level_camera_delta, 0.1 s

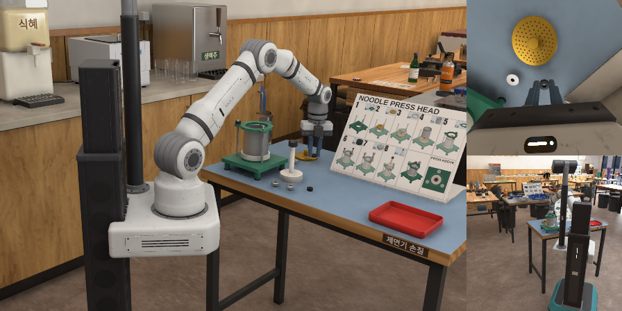R 316 611 1873, -1 100 0, 100 1 6, 19. Base. Camera 656, 1 32 95, 100 -3 0

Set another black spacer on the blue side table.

R504524501500500499481 B500500500
